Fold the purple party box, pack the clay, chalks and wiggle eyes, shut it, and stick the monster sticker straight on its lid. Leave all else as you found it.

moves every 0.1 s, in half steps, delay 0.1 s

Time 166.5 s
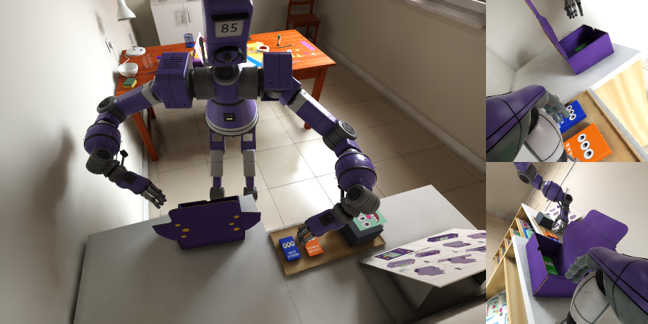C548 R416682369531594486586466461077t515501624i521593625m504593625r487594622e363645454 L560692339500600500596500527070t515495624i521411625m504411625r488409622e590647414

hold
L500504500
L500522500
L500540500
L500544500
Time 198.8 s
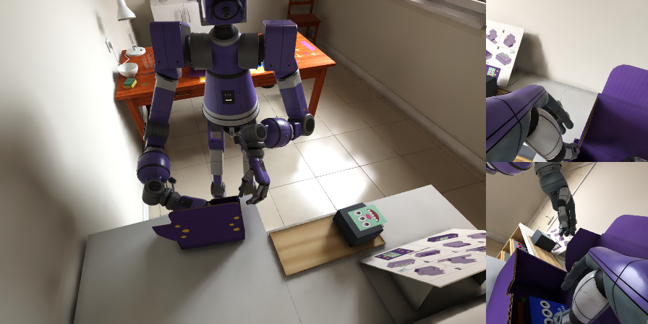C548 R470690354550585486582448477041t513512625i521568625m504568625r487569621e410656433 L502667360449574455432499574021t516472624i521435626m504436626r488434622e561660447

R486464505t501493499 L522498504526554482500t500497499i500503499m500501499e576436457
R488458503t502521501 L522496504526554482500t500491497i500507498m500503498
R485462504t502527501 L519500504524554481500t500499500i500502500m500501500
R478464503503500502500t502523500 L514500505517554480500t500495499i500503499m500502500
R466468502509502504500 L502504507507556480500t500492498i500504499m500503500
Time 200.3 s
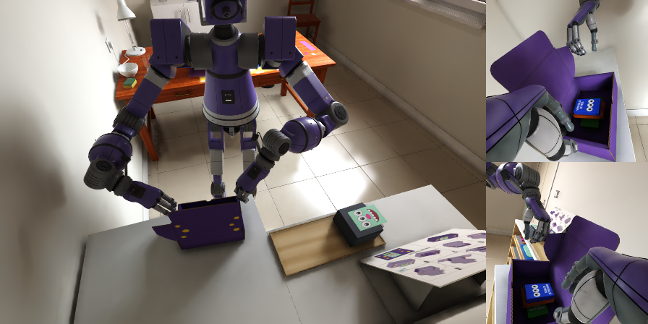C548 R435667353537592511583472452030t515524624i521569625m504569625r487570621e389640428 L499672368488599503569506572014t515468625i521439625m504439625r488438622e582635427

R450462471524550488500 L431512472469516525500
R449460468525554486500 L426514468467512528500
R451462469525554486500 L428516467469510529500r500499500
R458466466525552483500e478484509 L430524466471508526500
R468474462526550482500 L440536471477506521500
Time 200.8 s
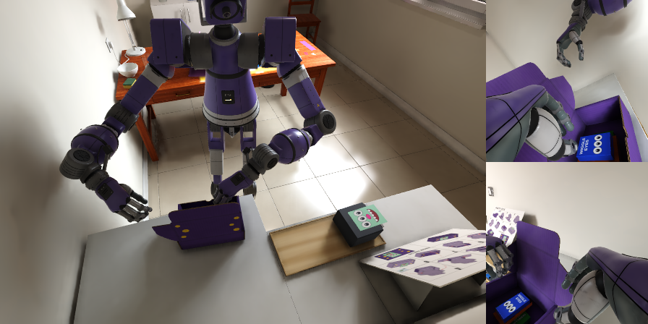C548 R422655345554584511548481414030t515524624i521569625m504569625r487570621e384636431 L479675359466591478573541555014t515468625i521439625m504439625r487438622e573643428

R484488458524546481500 L452552474485504514500
R500498456522540477500 L467564478492502507500
R508506462521534478500 L479566485
R509508467517528483500 L485560489
R509508477515520486500 L494546495
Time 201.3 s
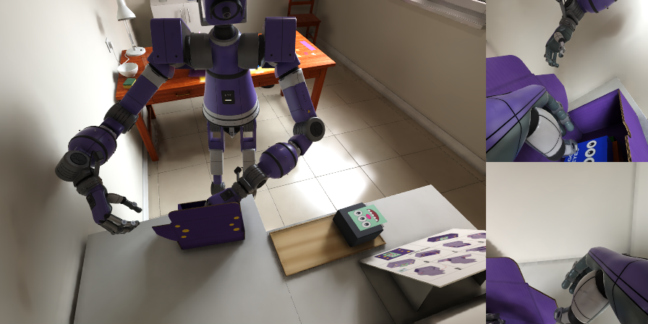C548 R421653334572569505510497401030t515524624i521569625m504569625r487570621e384635429 L468690353458586471571551549014t515468625i521439625m504439625r487438621e563648424

R506508485513516489500 L500536497
R505506494506510495500 L502526501
R502504497 Lt499508502
R500500497500500500500 Lt499511503
Lt499514503
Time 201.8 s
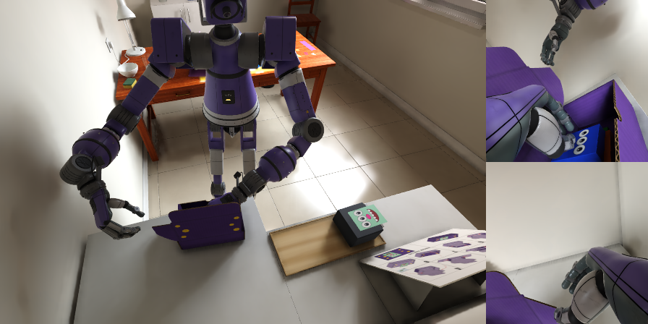C548 R422654331576564502500504400030t515524624i521569625m504569625r487570621e386636427 L468695352457585470570552548005t516459622i521439625m504439625r487438621e561647422

Lt499516504
Lt499518504
R501502498 Lt499519504
R511510498 Lt499521504
R524522498500498500500 Lt499522504
R531526498 Lt499522505
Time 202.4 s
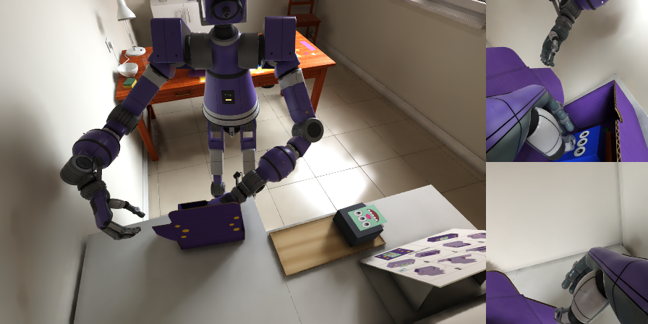C548 R423655331576564502500504400030t515524624i521569625m504569625r487570621e386636427 L468694352457585470570553548007t515461622i521439625m504439625r487438621e561647422

R531528498 Lt499523505
R530526500 Lt499524505
R530528500 Lt498525504
R531526498 Lt498526504
R530526500 Lt498527503
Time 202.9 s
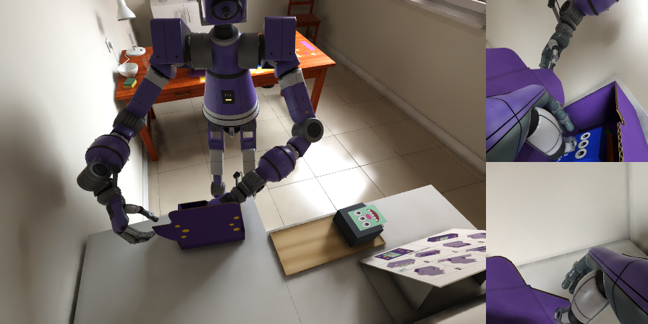C548 R432662331576564503501504400030t515524624i521569625m504569625r487570621e390640427 L467694352457585470570553548009t516463623i521439625m504439625r487438621e561647422

R520516500 Lt498528503
R506506499 Lt498528503
Lt498529503
Lt498530503
hold
Lt498530503
R500498497 Lt498531503
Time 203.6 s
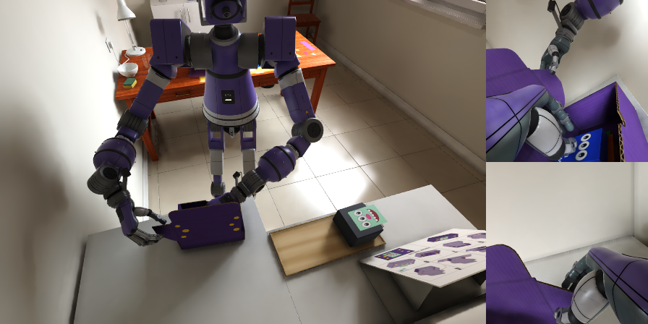C548 R436666331576564503501504400030t515524624i521569625m504569625r487570621e392642428 L467694352456585470570553548011t515464624i521439625m504439625r487438621e561647422

hold
hold
R500500497 Lt498531502
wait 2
Rt500505500i500496500m500496500r500496500
Lt498531501
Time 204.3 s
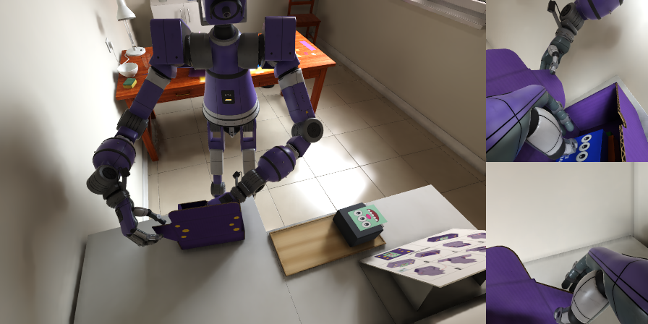C548 R436665331576564503501504400030t515524624i521569625m504569625r487570621e392642427 L467693352456585469570553548012t515465624i521439625m504439625r487438621e561647422

Rt500505500i500496500m500496500r500496500
Rt500505500i500496500m500496500r500496500
Rt500504500i500496500m500496500r500496500
Rt500504500i500496500m500496500r500496500
Rt500505500i500495500m500495500r500496500
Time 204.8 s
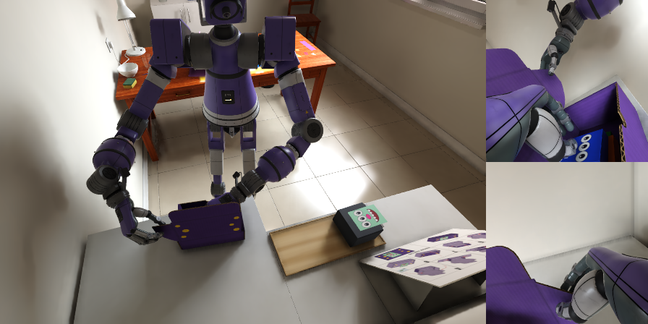C548 R436665331576564503501504400016t515532625i521562625m504563625r487563621e392642427 L467693352456585469570553548012t515466623i521439625m504439625r487438621e561647422

Ri500495500m500496500r500496500
Rt500505500i500495500m500495500r500496500 Lt498530503
Rt500505500i500495500m500495500r500496500
Rt500505500i500495500m500495500r500496500
Rt500500499i500495500m500495500r500496500
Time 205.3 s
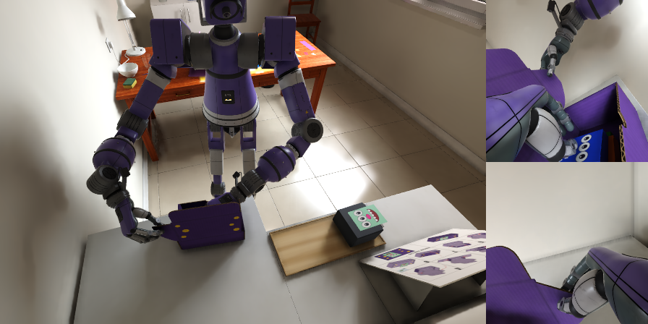C548 R436665331576564503501504400002t515538625i521555626m504555625r487557621e392642427 L467693352456585469570553548013t515466623i521439625m504439625r487438621e561647422

R502502504500510500500t500505498i500497499m500499499r500494500 Lt499529503
R503504517497530500500t501517493i500492496m500497497r500494500
R504502525494546501500t503529488i499487494m500495497
R508502530494552501500t504532485i499485493m500493497r501495498
R511502525496552499500r502493497
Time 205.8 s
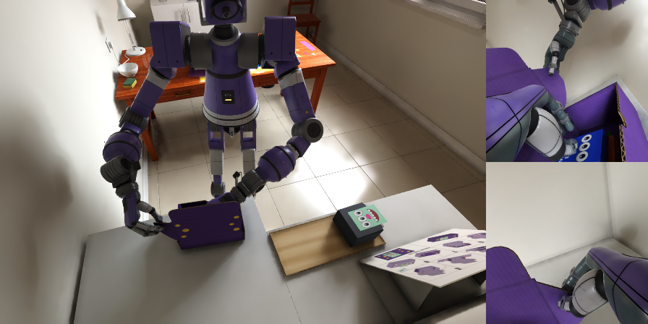C548 R436666334574565482476501403000t515541624i521553625m504554624r486553623e390646437 L467693352456585469570553548012t516466624i521439625m504439625r487438621e561647422

R513502522498552499500t503529486i499483492m501492496 Lt498529502
R516500519500552497500
R517502517500554497500
R517502517501554498500
R518502516503554500500
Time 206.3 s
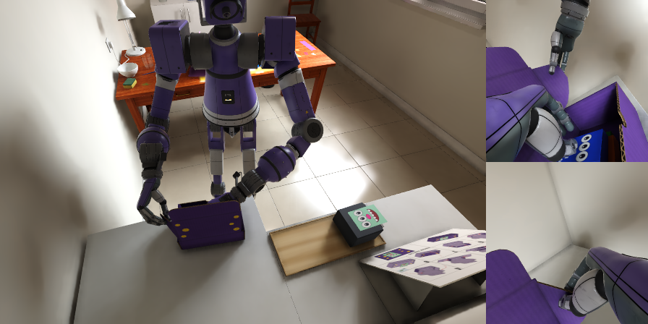C548 R438665339557564448433499426000t515541624i517553625m504553624r487552622e406660450 L467693352456585470570553548012t516466623i521439625m504439625r487438621e561647422

R516502512500544500500e588522508
R509502504500522500500e536506502 Lt498529503
hold
hold
Rm500494497
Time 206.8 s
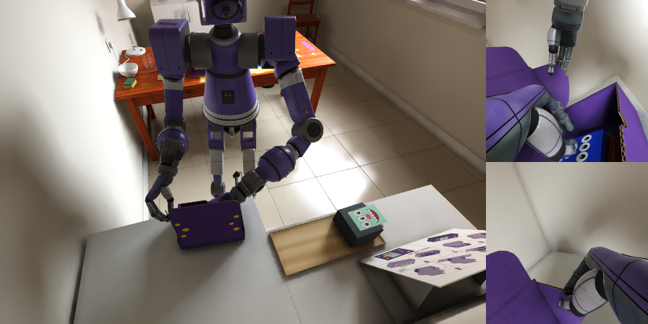C548 R440665341542564436417499445000t515541624i517552625m504553624r487552622e423666453 L467693352456585469570553548012t515466624i521439625m504439625r487438621e561647422

hold
hold
R501502498
hold
Lt497529502
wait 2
R502504501t501517494i502489496m501497499r501496498e492500501
R504506505501498498500t500502500i500499500m500499500r500499500e482498504
R504506505501496498500t500499500i500501500m500501500r500501500
R505506504501496498500t500499500i499501500m500502500r500502500
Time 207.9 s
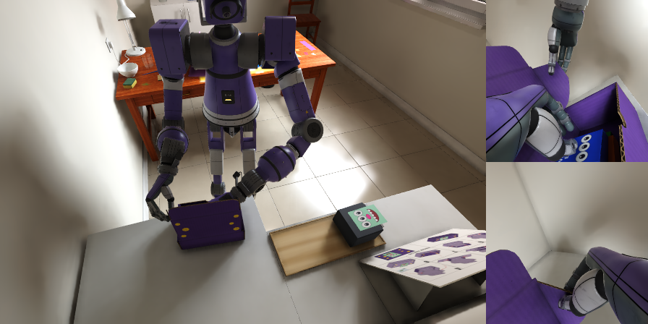C548 R440666341542564436417499444000t515540624i517553625m504553625r488552622e421665453 L467693352456585470570553548012t515466624i521439625m504439625r487438621e561647422

R506506505500494500500t500498499i499502499m500502499r500503500
R507506508500494500500t500497499i499502499m500503499r500503500 Lt498529502
R507506508500496500500t500492500i500508500m500508500r500507499
R510506507500494500500t500487500i501514499m500512500r500511499
R520510510498492499500i504515500m500509501
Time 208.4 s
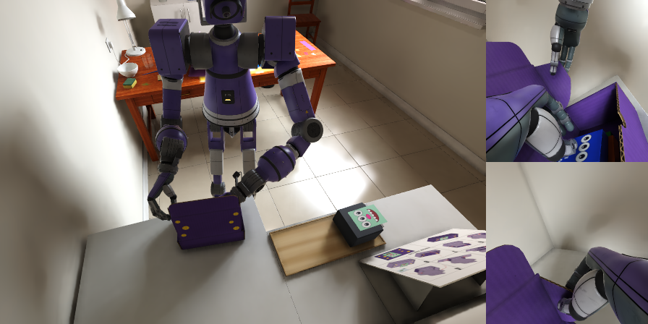C548 R442667344546564438420500440009t515536624i516559625m504559624r487557622e419665455 L467693352456585469570553548012t515466623i521439625m504439625r487438621e561647422

R529512514497490498500t500493500i505512499m500506500r501506499
R538516513495486494500i506507499r500507500
R543520509492484491500i503500500m501500500r500505500
R544522498493488492500i502496501r500502500 Lt498529503
R545518483496494495500i500491501r500499500e515502489
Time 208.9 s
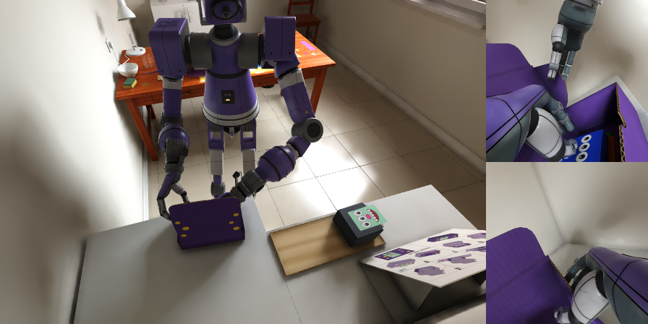C548 R448669347553560440426499433035t515525624i522578624m504571625r488570621e418666461 L467693352456585469570553548013t515466623i521439625m504439625r487438621e561647422

R543514472i500489500e511500471
R537512463i500491500e514498461
R530510455i499494500e513496455
R522506459e511494458
R501502488
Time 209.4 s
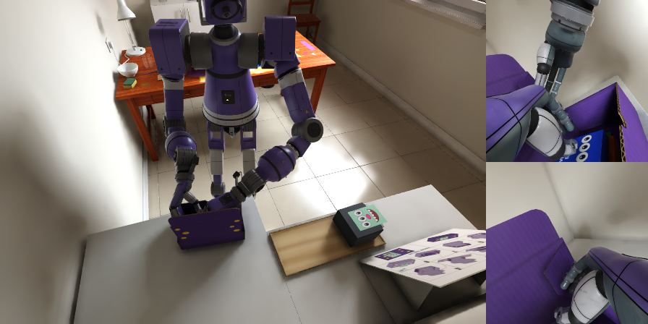C548 R460673340557557441428500430029t515524624i522566625m504570625r488570621e422666453 L467693352456585469570553548013t515466624i521439625m504439625r487438621e561647422

R485496521i500502500
R474494535i500504501
R473494537i500504501
R472492534502498501500i500504501
R471492529502496501500i500503500
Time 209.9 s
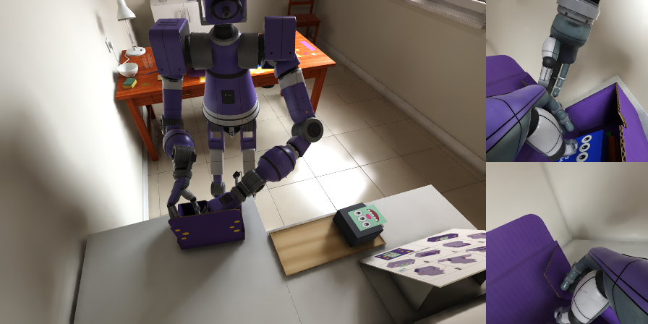C548 R456672345557557441428500430029t515525624i521567625m504570625r488570621e418666457 L467693352456585469570553548013t515466624i521439625m504439625r487438621e561647422

R466490520502494501500i500503500
R460488510502490504500
R457488501505486506500i499500500 Lt498528501
R455486494505484506500i500499500e421462482
R452484492505484506500e420456481
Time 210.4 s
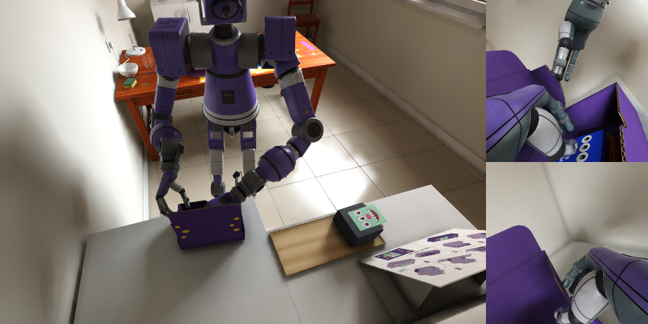C548 R448670350559559446433499426031t515525624i521571626m504570625r488570621e405661461 L467693352456585469570553548013t515466624i521439625m504439625r487438621e561647422

R458486494505486506500i500499500e432456485
R472492497503490502500e459472492
R491496498502496501500e485490497 Lt498527503
hold
R501500498
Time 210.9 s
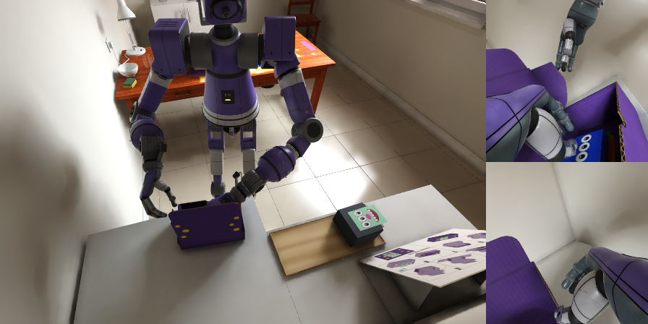C548 R438667349562564455442500419030t515525624i521569626m504570625r488570621e390653457 L467694352456585470570553548013t515467622i521439625m504439625r487438621e561647422

hold
Lt498526504
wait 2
R484468498505478514500
R472434497509458529500
R478418496507452538500
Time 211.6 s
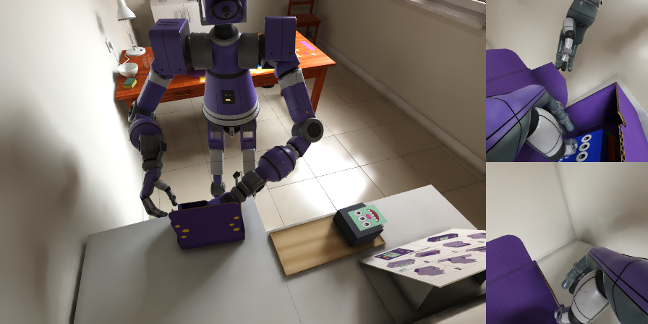C548 R438666350563565457444500417030t515525624i521569626m504570625r488570621e386649455 L467693352456585470570553548012t515466624i521439625m504439625r487438621e561647422

R500418497506454542500
R521420495505456544500
R538422493502460544500
R553436482499468542500
R566450467496474539500
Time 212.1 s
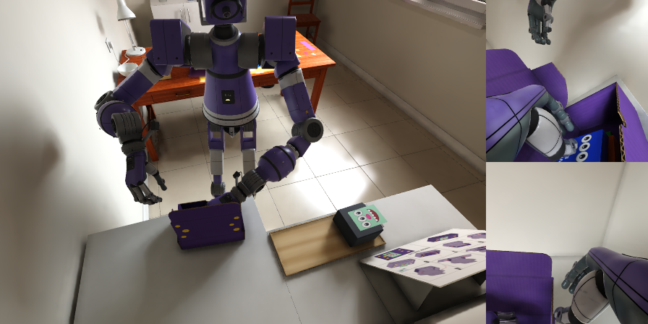C548 R438643350542590486489490401030t515525624i521569626m504570625r488570621e375628435 L467693352456585470570553548012t515466624i521439625m504439625r487438621e561647422

R583460452490480537500
R592470446487486535500
R594474443485488534500
R587478445486490529500
R554486467490494517500
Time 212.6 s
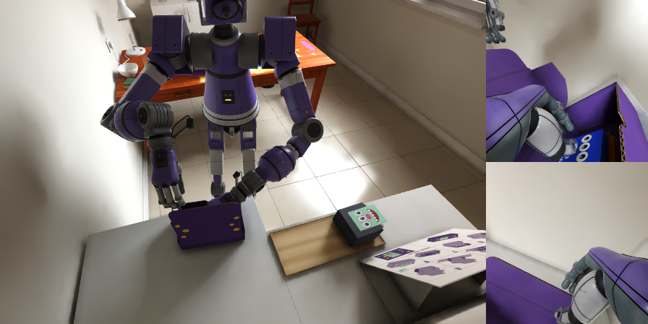C548 R459632338511598483512482402030t515525624i521569626m504570625r488570621e396624408 L467693352457585470570553548012t515466624i521439625m504439625r487438621e561647422

R518496489495498506500 Lt497527502
hold
hold
R500526497
R498548499
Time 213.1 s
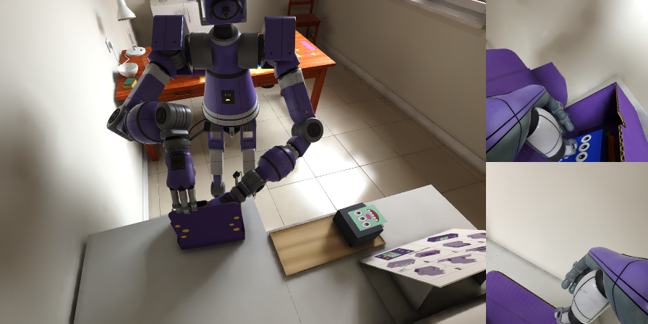C548 R466630333503598479516479404030t515525624i521569626m504570625r488570621e403622403 L467693352457585470570553548012t515466623i521439625m504439625r487438621e561647422

R497556500
R500550500e491518516
R500532500
R500510497
hold
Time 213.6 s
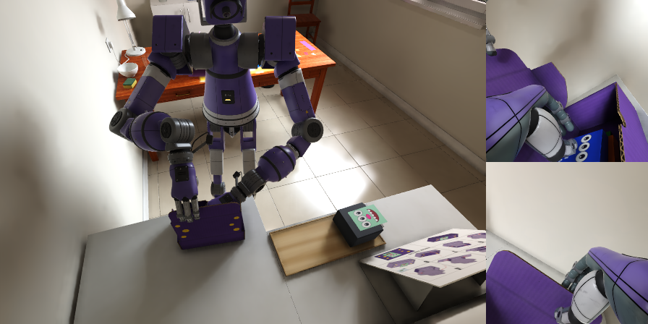C548 R466642334503598479516478404030t515525624i521569626m504570625r488570621e401627407 L467693352457585470570553548012t515466623i521439625m504439625r487438621e561647422

R501502498
Rt500502500i500497500m500497500r500497500 Lt498528503
Rt500504500i500494500m500495500r500495500
Rt500504500
Rt500504500i500494500m500495500r500495500
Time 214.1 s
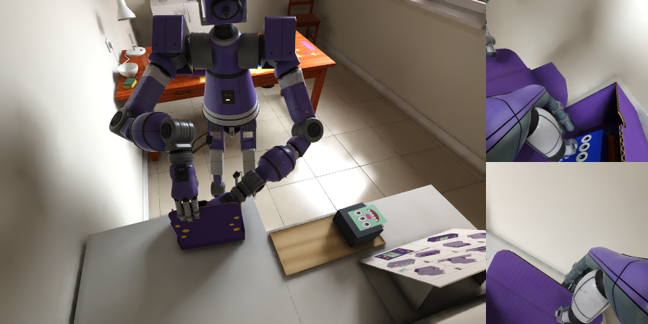C548 R466642334503598479516478404024t515527624i521565626m504566625r488566622e401627407 L467693352456585470570553548012t515466624i521439625m504439625r487438621e561647422

Rt500504500i500494500m500495500r500495500
Ri500494500m499495500r500495500
Rt500504500i500494500m499495500r500495500
Rt500504500i500494500m500495500r500495500
Rt500504500i500494500m500495500r500495500
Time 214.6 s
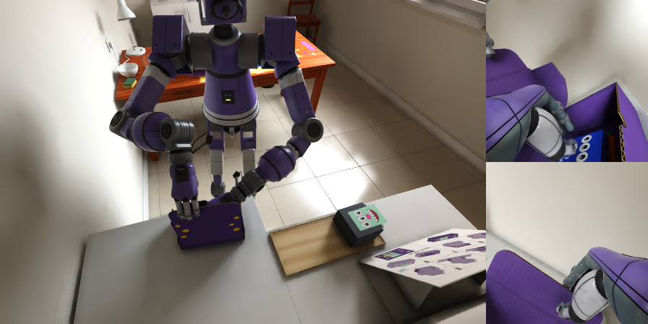C548 R466642334503598479516479404012t515532624i521558626m504560625r488560622e401627407 L467693352456585470570553548013t515466624i521439625m504439625r487438621e561647422

Rt500504500i500494499m500495500r500495500 Lt498527502
Rt500504500m500495500r500495500
Rt500504500m500495500r500496500
Rt501510497i500493498m500498499r500494500
Rt502521491i499487494m501496496r500497499 Lt498527503
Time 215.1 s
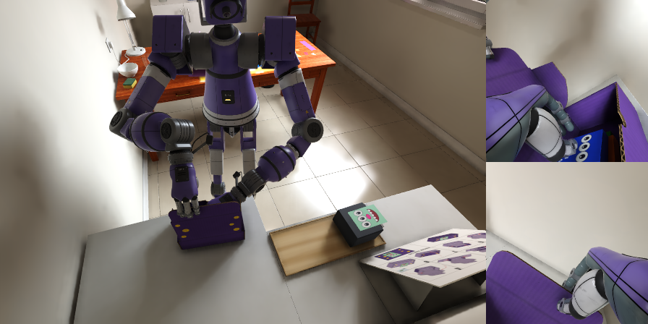C548 R466642334503598479516478404001t515536625i521552626m504552626r487553622e401627407 L467693352457585470570553548012t515466623i521439625m504439625r487438621e561647422

R499502502497500500500t504530485i498482491m501493495r501495497
R495504516478500496500r501494497
R493508530459500492500i497482492m500493497r501494497
R494512532450500491500t503528487r501495498
R496518522447502491500i497481491r501494497
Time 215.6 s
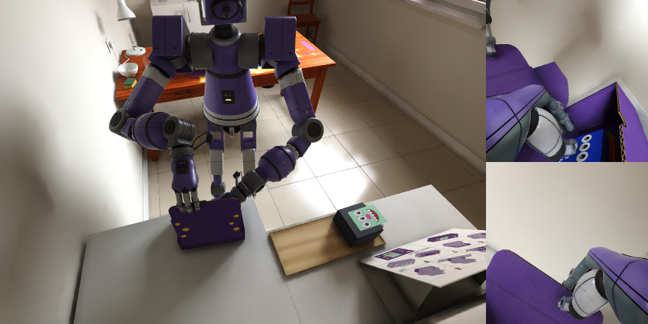C548 R465643338507591459515458410000t516539623i522551626m504552624r487552622e396632413 L467693352456585470570553548012t515466624i521439625m504439625r487438621e561647422

R497526510447502491500
R499532502447500491500e498558573
R500542490450500493500e513558567
R500550483453500493500e532558558
R502554477460500493500
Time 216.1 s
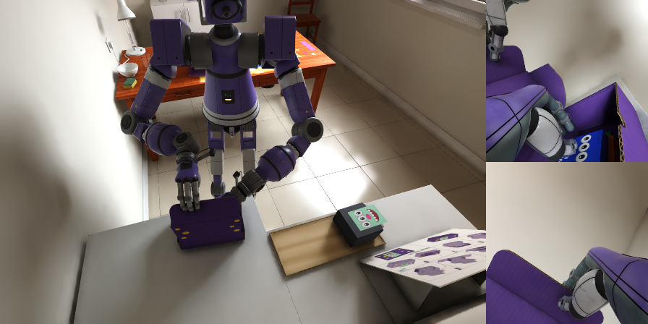C548 R465646338513560421510420441000t515539623i521551626m504552625r487552622e394646432 L467693352456585469570553548012t515466624i521439625m504439625r487438621e561647422

R503552475469500495500
R503538482484500498500
R502520491
hold
hold
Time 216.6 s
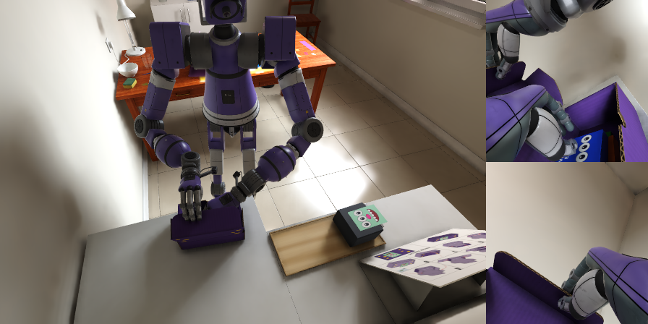C548 R466652334515543411507410458000t515539624i521551626m504551624r487551621e402655439 L467693352457585470570553548012t515466624i521439625m504439625r487438621e561647422

R498514499t502515495i499490496m500497499r501498499
R497516500t500501500i500499500m500499500r500499500
R494518501t500499500i500501500m500501500r500501500
R494518501t500499500i500502500m500502500r500502500
R494518501t500499500i500505501m500502500r500503500
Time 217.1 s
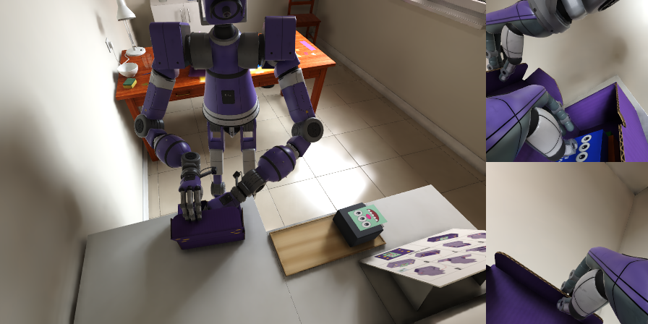C548 R465654335515543411507410458001t515536624i522552626m504553625r487552621e401655440 L467693352456585470570553548012t515466624i521439625m504439625r487438621e561647422

R492516501t500498499i500503500m500503500r500503500
R492516501t500492499i500512498m500509500r500508500
R492518501t500487500i500519496m500512499r500513500 Lt499527502
R490522503502498501500t500486500i500524494m501519499r499518501
R489528505503496502500t500492501i499522496m501517500r500514500
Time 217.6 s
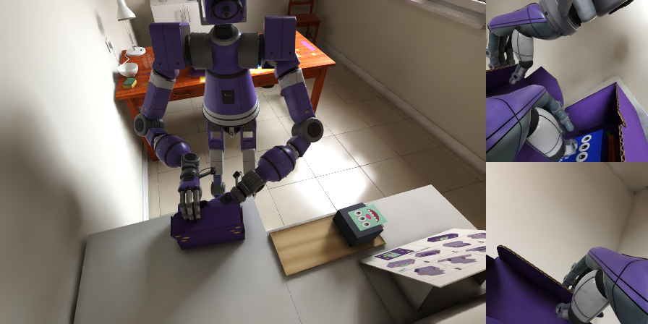C548 R464657337515543411508410457024t515527624i522567624m504565624r487564622e400655442 L467693352456585470570553548012t515466624i521439625m504439625r487438621e561647422

R486534505506492505500i499505501m501513499r501509499
R485540504508490506500i499495503m501506500
R483542500511490508500i500491503m500501500
R483544493516490509500i500490502r500496500
R487540483518494509500i500488500m499496501r500496500
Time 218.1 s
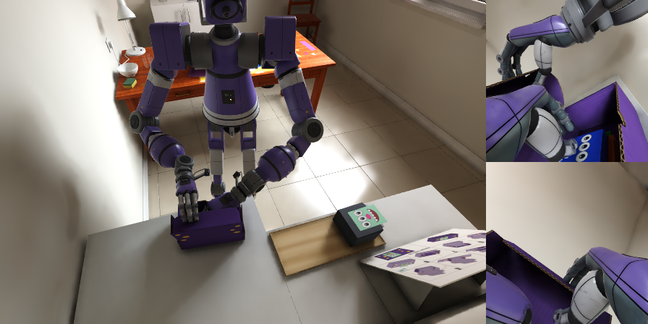C548 R461664339520548415515412454045t515521625i521581625m505582624r488578621e396653444 L467693352456585469570553548012t515466623i521439625m504439625r487438621e561647422

R494536478517496507500i499487500m499494501r500497500
R500524483511498505500i499486499m499493501r499498500 Lt499526503
R500514490i499490498m500493500 Lt499525503
Ri500496499m500493500
Ri500504500m500493500
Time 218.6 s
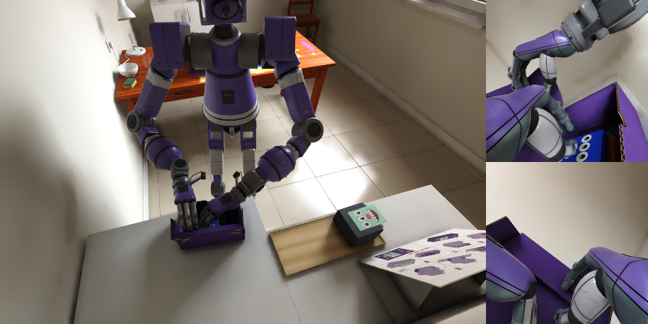C548 R460670336520557420521418447035t515521625i521566625m504576625r487573621e394651441 L467693352457585470570553548013t516466623i521439625m504439625r487438621e561647422

R500504500i500506501 Lt499524503
R497492515500500500500m500496500
R495478531497500498500i500503500 Lt499523503
R493470537495502496500e476490522
R497466535495504496500e479490519
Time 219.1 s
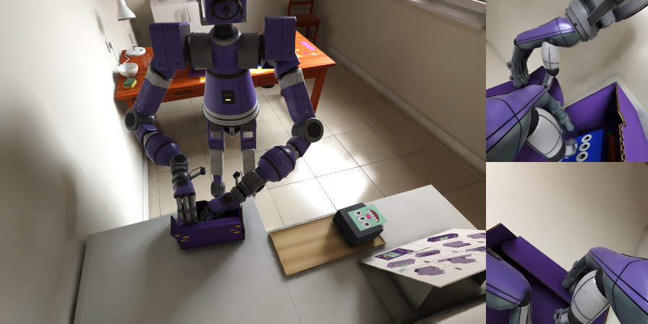C548 R459667340520556420521417448034t515522625i521571626m504569625r487573621e392651444 L467693352457585470570553548012t516466623i521439625m504439625r487438621e561647422

R502462534498508496500m500501500e487494515 Lt499522503
R506458539502510494500m500502500e488496513
R506452546508510496500m500503500
R503448557514510498500 Lt498521504
R503450564517508500500
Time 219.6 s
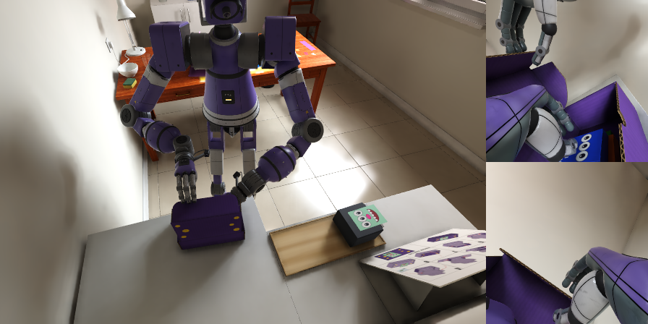C548 R460654353516557419513418445036t515522625i521572625m504571625r487573621e387648448 L467694352457585470570553548012t516466623i521439625m504439625r487438621e561647422

R502454561516506502500 Lt498521504
R500470537510504500500 L504524505
hold
R500502497 Lt498523503
hold
R503500500504500501500t500497500i500502500m500502500r500502501 L502520504t497524502
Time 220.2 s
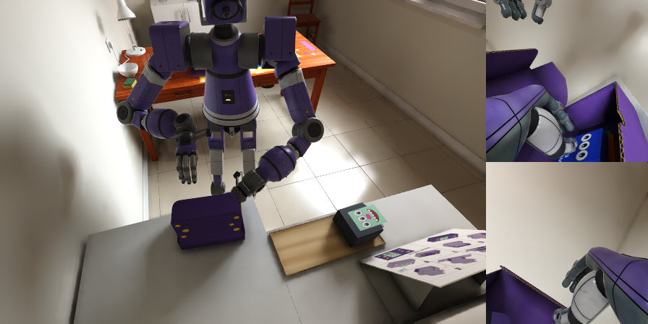C548 R460646364513564424510423437036t515522625i521572625m504572625r487573621e384646450 L468693352457585470570553548010t516464624i521439625m504439625r487438621e561647422

R518492503525502503500t500492500i500508500m500508500r500507501e514496458 L504502505
R532486504544502508500t500487500i500513500m500513500r500513500e534498420 L507482510t497524502
R539490491547498510500t500483500i500516500m500517500r501514500 L519468519504500495500t498520502
R535494469540498507500t500482500i500517500m500518500r500517500 L526462532505500494500t499510501
R526494437525498503500t500484500i500518500m500518500r500518500 L534458545506502492500t501491500
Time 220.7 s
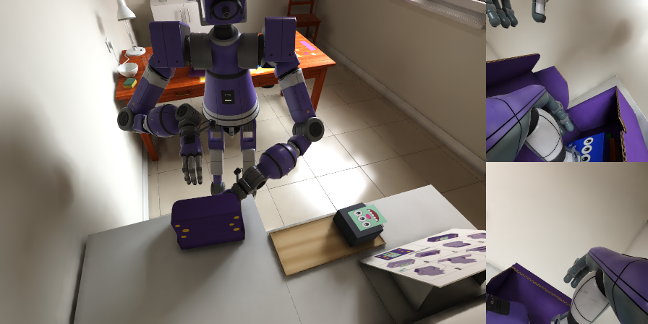C548 R465645364509582443513442419061t515509625i521585626m504585625r487585622e390646436 L469690354459586471571550549031t513485626i521439625m504439625r487438621e563648425

R520500415515498503500t500484498m500516500r500516500 L540464554508502489500t502482499
R516504415509500502500t500490498i500507499m500510500r500511499 L550468554509502487500t502483498
R513512432507500500500i500503499e523486465 L559478548509504487500t501489498
R507520453506500499500e513490479 L568486540509504487500
R503526475503500500500 L574494532509504487500
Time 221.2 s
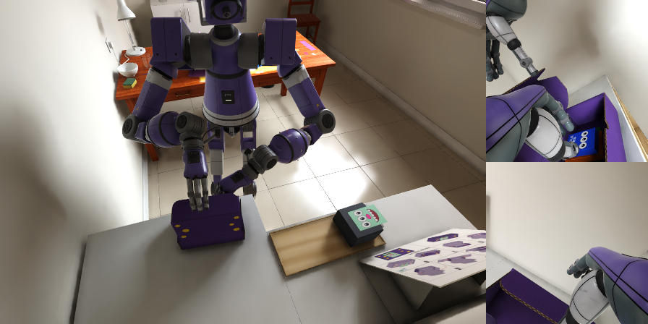C548 R471645346507590457515456411096t515488623i521604625m504606626r487607621e401642420 L482680367467592478577540550016t515470625i521439625m504439625r487438621e577645434

R501530486503500500500 L578498522508506489500
R500532490503500500500 L579502514507508490500
R501534496504500501500 L580508499506512492500
R500536497504500501500 L581512488505514496500
R500536497504502501500 L583514479503516500500
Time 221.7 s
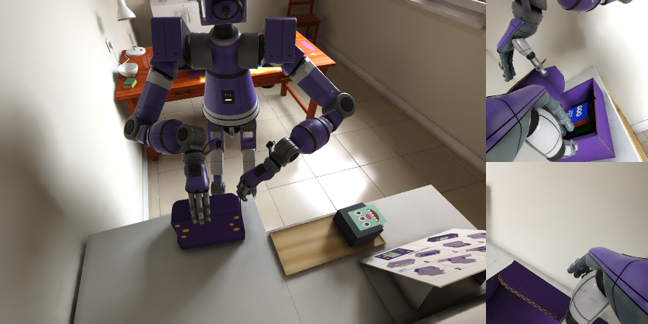C548 R471653341507592460516460410096t515488623i521605624m504606626r487607621e402643420 L504680373476596485584528547014t515468624i521439625m504439625r487438621e592631437

R500534500 L574512477500516500500
R502522501502500501500 L546506484500510500500
R500508500
L500502500
hold
